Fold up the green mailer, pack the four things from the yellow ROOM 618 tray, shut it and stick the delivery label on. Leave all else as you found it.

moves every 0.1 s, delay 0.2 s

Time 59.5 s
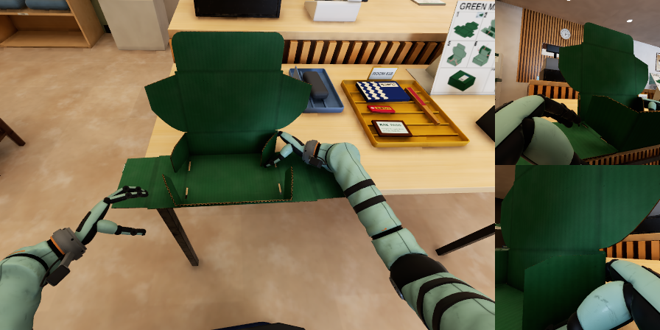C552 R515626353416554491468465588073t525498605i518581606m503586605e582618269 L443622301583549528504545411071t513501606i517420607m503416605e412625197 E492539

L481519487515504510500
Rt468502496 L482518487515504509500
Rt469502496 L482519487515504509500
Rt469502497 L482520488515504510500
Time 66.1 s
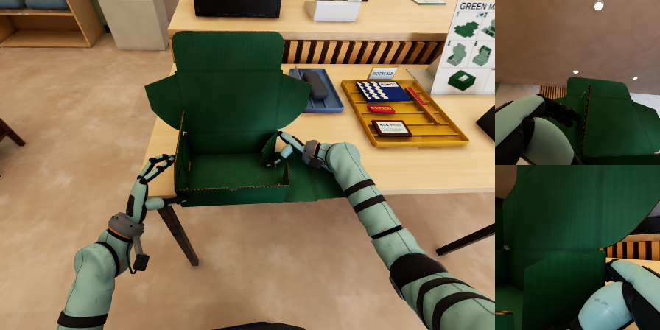C552 R515626353416554491467465588073t525498604i518582606m503586605e582618269 L466606316578523558518581444081t514508604i517415606m503415605e423630210 E492539

Ri500501499 L507499506493508510500t499493502i500503501m500502500
Rt466503496 L507499506492508511500
L506499506492507512500t500493502m500502500e457469530
Rt465503496 L506499505492505512500m500502500e485486520
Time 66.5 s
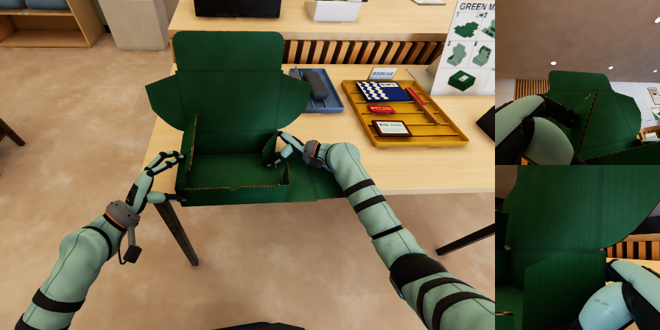C552 R516626353416554491467465588073t525498604i518582606m503586605e582618269 L468606317580537548502578437079t513507604i517415606m503415605e405624218 E492539

L507500505491503513500t499494501e503499514
Rt464503495i500499500 L507501505491502513500i501502500e507502515
Ri500498501 L506501505492501513500
Rt465503495i500497501 L505502505493500511500t500494501i500501500m500502500
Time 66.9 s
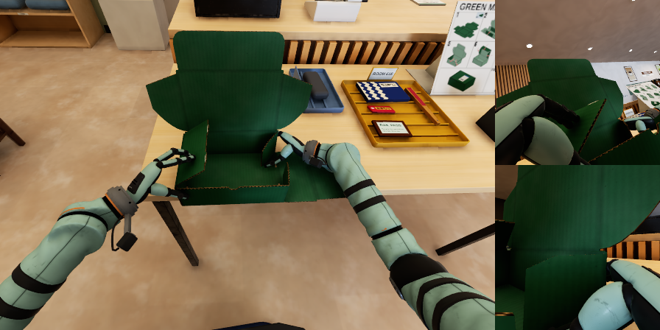C552 R516626353416554491468465588073t524499604i518583605m503586605e582618269 L470607318574556536483568429075t513505605i517417606m503417605e395616227 E492539

Ri500497501 L504502504494500510500t500495501
Ri500497501 L504503504494501510500t500497501i500499500
L502503504494498506500t499499500i500498499m500501500
Rt466502495 L500505504494493501500m500500501
